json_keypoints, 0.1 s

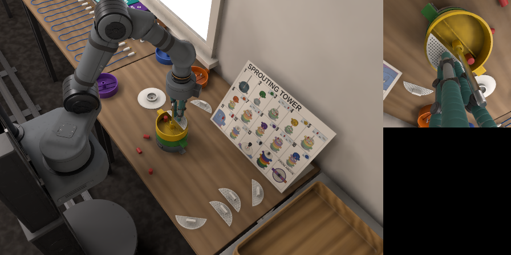R 468 -23 134, 0 0 -100, -100 -1 0, 14. Base. Camera -21 -618 1092, 41 44 -80, 79 -61 8
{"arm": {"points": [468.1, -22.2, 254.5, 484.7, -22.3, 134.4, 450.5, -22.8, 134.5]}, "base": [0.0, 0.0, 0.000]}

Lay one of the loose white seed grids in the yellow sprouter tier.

{"arm": {"points": [469.6, -22.3, 238.5, 483.6, -22.1, 118.4, 454.4, -22.6, 118.5]}}
